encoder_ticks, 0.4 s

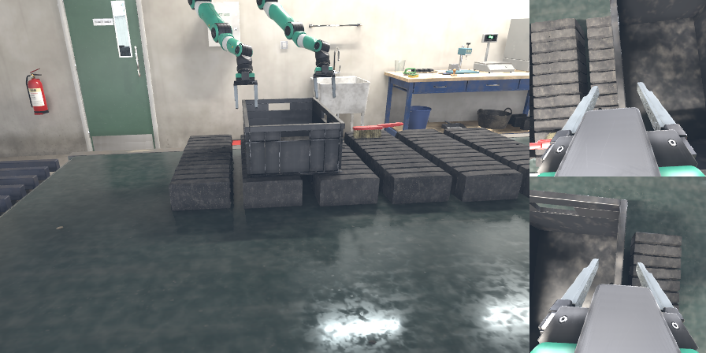R joints -1 52 28 -15 -54 32, 590 -237 389, 44 -20 -88, -42 -91 0, 71. L joints 4 52 28 16 -54 -35, 589 182 388, 44 -20 -88, -42 -91 0, 72. Torso joints 594. Base. Camera 2043 -936 702, -82 44 -37, 48 88 -2
2034,2636,2362,1877,1436,2413,71,2090,2635,2363,2232,1429,1652,72,594,0,0,2048

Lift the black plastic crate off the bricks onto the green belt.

2029,2606,2351,1867,1474,2431,54,2095,2607,2349,2243,1468,1631,54,594,0,0,2048
